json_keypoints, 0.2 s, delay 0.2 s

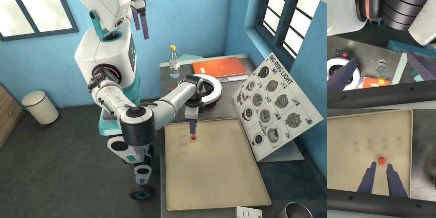R 381 -271 81, 0 0 -100, 28 96 0, 27. L 184 223 342, 0 0 -100, -35 94 0, 128. Base. Camera 294 -822 789, -4 70 -71, 99 -6 -11
{"right": {"points": [380.4, -270.9, 200.9, 374.0, -293.6, 80.8, 387.3, -248.0, 80.9]}, "left": {"points": [183.8, 222.6, 461.9, 157.7, 291.9, 341.9, 210.2, 153.5, 341.9]}, "base": [0.0, 0.0, 0.000]}

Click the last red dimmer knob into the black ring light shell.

{"right": {"points": [380.4, -270.9, 171.9, 373.9, -293.6, 51.9, 387.2, -248.0, 52.0]}, "base": [-0.1, -0.1, 0.000]}
